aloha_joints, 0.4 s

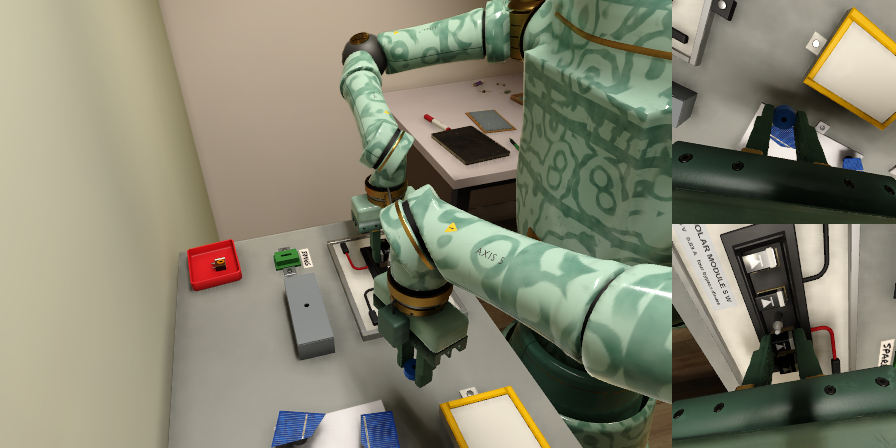R joints 89 29 -102 115 -135 95 -33, 391 -87 41, 0 -1 -100, 100 7 0, 24. L joints 101 48 -106 118 112 -91 118, 431 202 94, 0 0 -100, -36 93 0, 25. Torso joints 291. Base. Camera 562 556 576, -11 -81 -57, -98 17 -6
[1.771, 0.842, -1.847, 2.053, 1.950, -1.593, 2.064, 0.23, 1.551, 0.498, -1.778, 2.015, -2.348, 1.663, -0.580, 0.22, 0.291, 0.000, 0.000, 0.000]

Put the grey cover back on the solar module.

[1.769, 0.842, -1.848, 2.052, 1.948, -1.592, 2.064, 0.15, 1.551, 0.498, -1.778, 2.013, -2.347, 1.663, -0.581, 0.34, 0.291, 0.000, 0.000, 0.000]
